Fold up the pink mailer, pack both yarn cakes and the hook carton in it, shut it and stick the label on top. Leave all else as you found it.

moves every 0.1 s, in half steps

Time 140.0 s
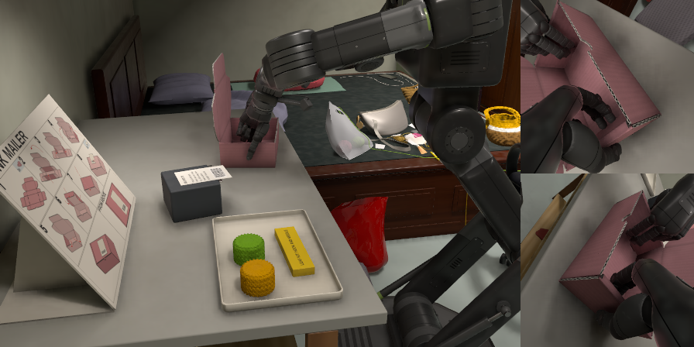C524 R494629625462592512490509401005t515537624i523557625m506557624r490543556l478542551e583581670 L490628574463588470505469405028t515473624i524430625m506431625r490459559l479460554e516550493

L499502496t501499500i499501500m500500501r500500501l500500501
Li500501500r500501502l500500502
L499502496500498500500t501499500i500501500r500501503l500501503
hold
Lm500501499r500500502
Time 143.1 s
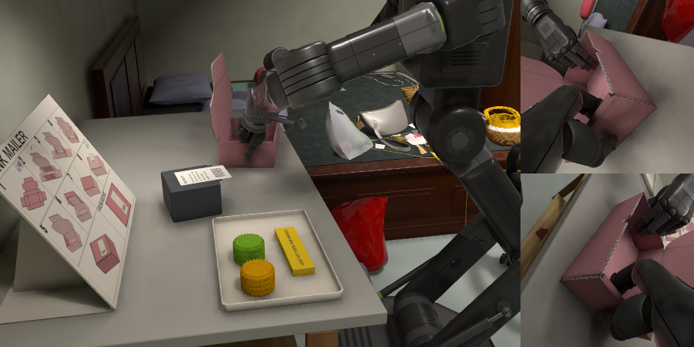C524 R494629625462592512490509401005t515537623i524556624m507556624r490543556l478542551e583582670 L489628572463592511488507401003t516461622i524443624m506442623r489455557l478458551e520553474

hold
L501522496t502476489i498510496m499511495
L501528496t502480492i498508498m500509496
L501532496t502481492i498508497m500507497
L501538496t502483493i498507497m500506497
Lt502484494i499506498m499505498
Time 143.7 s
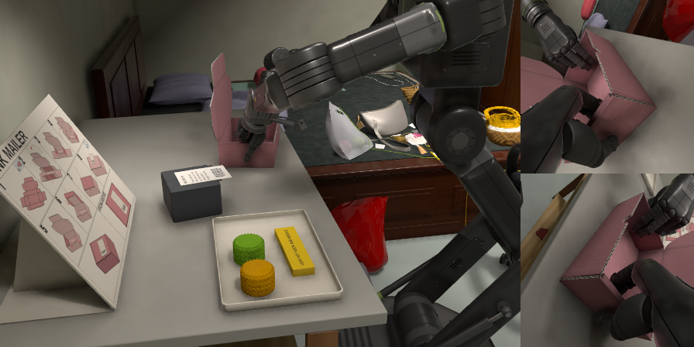C524 R494629625462592512490509401005t515537623i524556624m507556624r490543556l478542551e583582670 L489628572462592512487508401004t515462623i523443624m506443623r490456556l478458551e520554474

Lt502484494i499505498
L501536494t502485495i499504498m500504498
Lm500503498
Li499503499
Lt502485495
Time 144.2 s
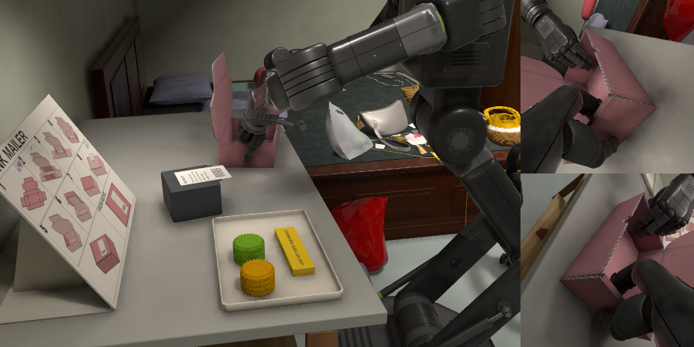C524 R494629625462592512490509401005t515537623i524556624m507556624r490543556l478542551e583582670 L489629572462592513487508401005t515464623i523444623m506443623r490456556l478458551e520554474

L502536491499498496500t501488497i500501500m500501500
L502538493497498497500t501491497m500500501
L502540491t501492498i500499500m500499500
L502540491497498495500t501493498m500499500
Lt500493498
